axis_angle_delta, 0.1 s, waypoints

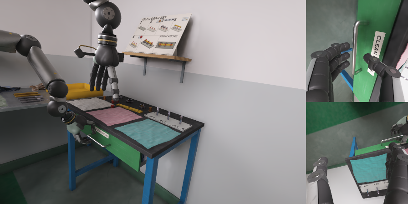R 580 -82 1035, 0 0 -100, 0 100 0, 126, tips 0 -75 145, 23 74 147, 0 74 147, -23 74 147. L 615 180 736, 63 13 -76, 75 14 65, 29, tips 0 24 144, 23 -23 146, 0 -23 146, -23 -23 146. Base. Camera 365 -591 1153, 63 74 -25, 78 -62 11

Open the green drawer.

right position: 0.0 0.0 -0.1; rotation: 0.60 -0.78 -0.15 0.1
left position: 0.1 0.0 -0.2; rotation: 0.03 0.99 -0.10 1.2; gripper: 3.2; thumb: 0.0 0.2 0.0; index: 0.0 0.0 0.0; middle: 0.0 0.0 0.0; ring: 0.0 0.0 0.0
